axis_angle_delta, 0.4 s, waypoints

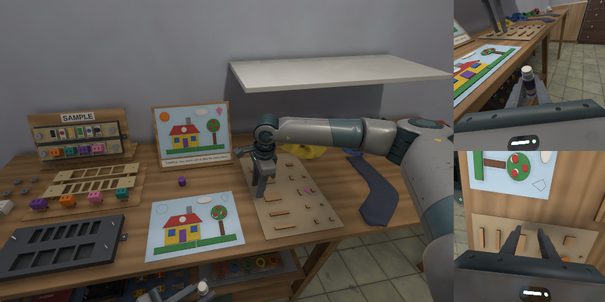R 575 -225 843, 0 1 -100, 100 -4 0, 46. L 320 1 775, 42 -80 -42, -88 -47 0, 27. Base. Head -12 39. Camera 139 -18 1405, 76 -16 -63, -21 -98 0

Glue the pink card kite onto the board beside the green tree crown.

right position: -1.8 -17.5 0.0; rotation: -0.35 0.44 -0.83 0.8
left position: 0.0 0.0 0.0; rotation: 0.89 0.01 0.45 0.1; gripper: 0.0
base: 0.0 0.0 0.0
